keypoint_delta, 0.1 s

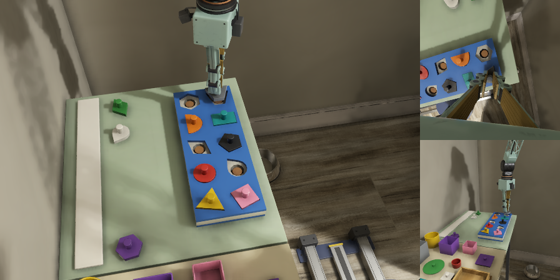R 13 773 801, 0 100 -1, 24 1 97, 16. Camera 1644, 0 79 62, 100 0 0

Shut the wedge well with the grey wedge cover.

R501509499501500508499500500
